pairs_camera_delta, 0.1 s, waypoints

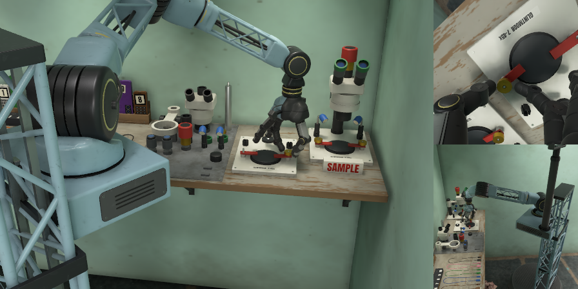R 226 10 1530, 0 91 42, -68 -31 66, 31, tips 0 -29 176, 30 110 169, 0 25 178, -30 110 168. Base. Camera 717, -1 -90 -43

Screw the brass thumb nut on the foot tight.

position x=+1 y=+0 z=+0 rotation rx=-0.2 ry=-12.4 rz=-5.6 grip=+1 thumb thumb_x=+0 thumb_y=+0 thumb_z=+0 index index_x=+0 index_y=+8 index_z=-7 middle middle_x=+0 middle_y=+0 middle_z=+0 ring ring_x=+0 ring_y=+9 ring_z=-7 | base forward=+0 left=+0 turn_left=+0.0
